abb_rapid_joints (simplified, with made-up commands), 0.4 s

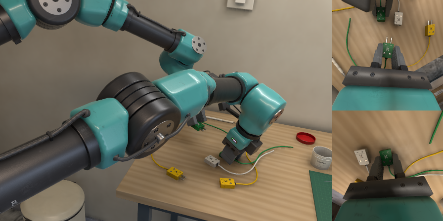R joints -12 80 30 0 73 -88, 834 -24 18, -6 33 -94, 98 20 1, 26. L joints -6 62 57 19 59 -91, 795 96 77, 4 -60 -80, -100 -6 0, 24. Camera 247 -541 537, 50 73 -46, 84 -54 6
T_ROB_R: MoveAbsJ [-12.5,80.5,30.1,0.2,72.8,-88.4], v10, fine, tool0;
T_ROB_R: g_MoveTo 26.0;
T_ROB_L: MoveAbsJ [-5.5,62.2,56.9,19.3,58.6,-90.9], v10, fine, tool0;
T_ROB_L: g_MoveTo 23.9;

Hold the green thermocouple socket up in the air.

T_ROB_R: MoveAbsJ [-12.6,80.2,30.4,0.3,72.8,-88.3], v10, fine, tool0;
T_ROB_R: g_MoveTo 12.5;
T_ROB_L: g_MoveTo 12.4;
